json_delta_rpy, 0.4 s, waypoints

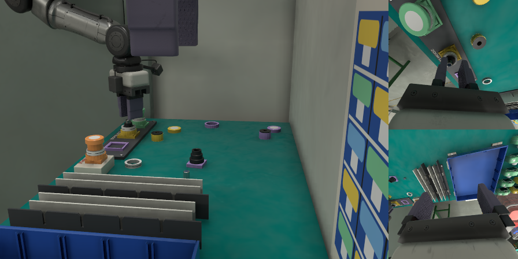R 385 -229 280, 0 0 -100, 0 -100 0, 94. L 165 301 69, 0 0 -100, 78 -62 0, 26. Base. Camera 467 -595 302, -15 95 -29, 99 16 -1

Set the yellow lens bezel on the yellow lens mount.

{"right": {"position": {"x": 0.5, "y": 0.3, "z": -0.1}}, "left": {"position": {"x": 56.7, "y": -0.1, "z": -15.6}, "rotation": {"roll": 0.0, "pitch": -0.1, "yaw": -25.6}, "grip": 0.47}, "base": {"forward": -0.1, "left": 0.0, "turn_left": 0.0}}
